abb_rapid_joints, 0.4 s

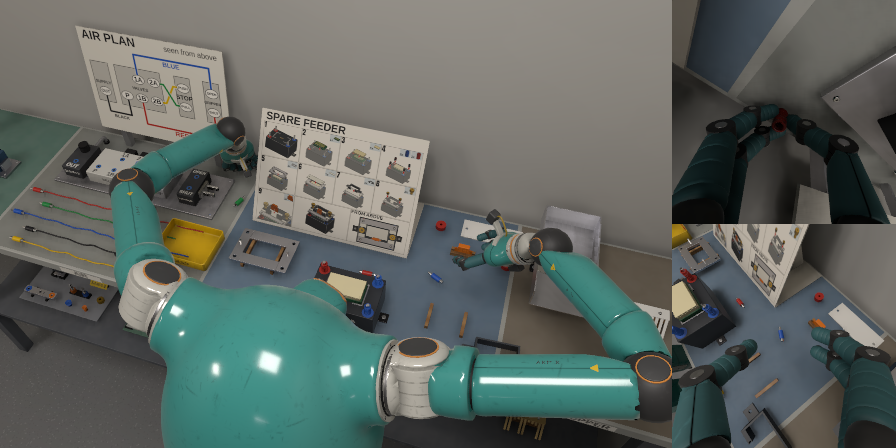R joints 67 108 -62 126 -56 38 -122, 409 -268 1043, 38 56 -74, 83 -56 0, 60, tips 0 -39 145, 12 38 146, -12 38 146. L joints 71 60 -64 69 -115 67 161, 634 406 880, 36 19 -91, -65 76 -10, 2, tips 0 10 144, 12 -14 146, -12 -5 145. Torso joints 481. Base. Camera -389 -274 2054, 59 23 -77, 33 -94 -3
T_ROB_R: MoveAbsJ [66.7,107.6,-62.0,125.8,-56.4,38.2,-122.1], vmax, fine, tool0;
T_ROB_R: g_MoveTo 59.5;
T_ROB_R: Set_thumb [0.0,-38.8,145.2];
T_ROB_R: Set_index [11.5,37.8,146.3];
T_ROB_R: Set_middle [-11.5,37.8,146.4];
T_ROB_L: MoveAbsJ [70.6,60.1,-64.3,69.3,-115.2,67.3,160.5], vmax, fine, tool0;
T_ROB_L: g_MoveTo 1.7;
T_ROB_L: Set_thumb [0.0,9.6,144.4];
T_ROB_L: Set_index [11.5,-13.7,146.4];
T_ROB_L: Set_middle [-11.5,-4.5,145.1];
Set_torso [481.1];
Set_base [0.0,0.0,0.0];

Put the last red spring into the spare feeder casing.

T_ROB_R: MoveAbsJ [66.7,107.7,-62.0,125.9,-56.4,38.2,-122.1], vmax, fine, tool0;
T_ROB_R: g_MoveTo 59.9;
T_ROB_R: Set_thumb [0.0,-38.3,145.0];
T_ROB_R: Set_index [11.5,38.2,146.3];
T_ROB_R: Set_middle [-11.5,37.6,146.3];
T_ROB_L: MoveAbsJ [70.7,61.2,-64.1,71.6,-115.3,68.3,161.7], vmax, fine, tool0;
T_ROB_L: g_MoveTo 0.0;
T_ROB_L: Set_thumb [0.0,2.6,142.4];
T_ROB_L: Set_index [11.5,-3.6,143.3];
T_ROB_L: Set_middle [-11.5,-3.5,144.9];
Set_base [0.0,-0.1,0.0];
